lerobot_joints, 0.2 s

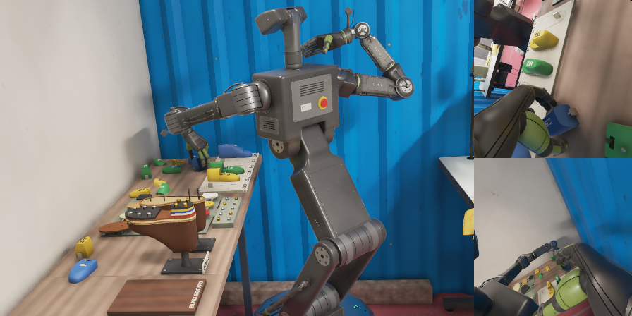R joints 131 117 -57 139 -21 71 -116, 131 -208 485, -11 91 -40, 98 15 8, 96, tips 15 -12 123, 21 106 124, 4 106 125, -13 107 122, -28 104 102. L joints 73 26 -80 59 103 -94 -144, 521 152 37, 24 -23 -95, 96 18 20, 61, tips 15 -9 124, 24 -84 125, 6 -84 126, -10 -40 66, -21 -39 59. Torso joints 459. Base. Camera -1394 1292 694, 78 -55 -29, -60 -80 -9
{"right_j1.pos": 130.8, "right_j2.pos": 117.3, "right_j3.pos": -57.2, "right_j4.pos": 138.6, "right_j5.pos": -21.3, "right_j6.pos": 71.4, "right_j7.pos": -116.3, "right_grip.pos": 100, "right_thumb_x.pos": 15.0, "right_thumb_y.pos": -12.1, "right_thumb_z.pos": 123.1, "right_index_x.pos": 21.1, "right_index_y.pos": 105.7, "right_index_z.pos": 124.2, "right_middle_x.pos": 4.0, "right_middle_y.pos": 106.3, "right_middle_z.pos": 125.3, "right_ring_x.pos": -12.5, "right_ring_y.pos": 106.7, "right_ring_z.pos": 121.6, "right_little_x.pos": -28.1, "right_little_y.pos": 104.4, "right_little_z.pos": 102.2, "left_j1.pos": 72.5, "left_j2.pos": 26.1, "left_j3.pos": -80.3, "left_j4.pos": 59.1, "left_j5.pos": 102.6, "left_j6.pos": -94.3, "left_j7.pos": -144.1, "left_grip.pos": 63, "left_thumb_x.pos": 15.2, "left_thumb_y.pos": -8.6, "left_thumb_z.pos": 124.4, "left_index_x.pos": 23.7, "left_index_y.pos": -84.4, "left_index_z.pos": 125.2, "left_middle_x.pos": 5.8, "left_middle_y.pos": -84.4, "left_middle_z.pos": 125.5, "left_ring_x.pos": -9.8, "left_ring_y.pos": -40.1, "left_ring_z.pos": 65.9, "left_little_x.pos": -21.5, "left_little_y.pos": -39.2, "left_little_z.pos": 59.4, "t1.pos": 459.0, "forward.pos": 0.0, "left.pos": 0.0, "turn_left.pos": 0.0}

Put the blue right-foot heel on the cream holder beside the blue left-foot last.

{"right_j1.pos": 130.8, "right_j2.pos": 117.3, "right_j3.pos": -57.2, "right_j4.pos": 138.6, "right_j5.pos": -21.3, "right_j6.pos": 71.4, "right_j7.pos": -116.3, "right_grip.pos": 100, "right_thumb_x.pos": 14.9, "right_thumb_y.pos": -12.0, "right_thumb_z.pos": 123.1, "right_index_x.pos": 21.1, "right_index_y.pos": 105.6, "right_index_z.pos": 124.3, "right_middle_x.pos": 3.9, "right_middle_y.pos": 106.3, "right_middle_z.pos": 125.3, "right_ring_x.pos": -12.6, "right_ring_y.pos": 106.7, "right_ring_z.pos": 121.6, "right_little_x.pos": -28.2, "right_little_y.pos": 104.3, "right_little_z.pos": 102.2, "left_j1.pos": 71.8, "left_j2.pos": 25.9, "left_j3.pos": -80.4, "left_j4.pos": 58.4, "left_j5.pos": 102.2, "left_j6.pos": -93.8, "left_j7.pos": -144.8, "left_grip.pos": 63, "left_thumb_x.pos": 15.3, "left_thumb_y.pos": -8.7, "left_thumb_z.pos": 124.4, "left_index_x.pos": 23.7, "left_index_y.pos": -84.8, "left_index_z.pos": 125.2, "left_middle_x.pos": 5.8, "left_middle_y.pos": -84.3, "left_middle_z.pos": 125.6, "left_ring_x.pos": -9.9, "left_ring_y.pos": -40.0, "left_ring_z.pos": 65.9, "left_little_x.pos": -21.3, "left_little_y.pos": -39.2, "left_little_z.pos": 59.2, "t1.pos": 459.0, "forward.pos": -0.1, "left.pos": -0.1, "turn_left.pos": 0.0}
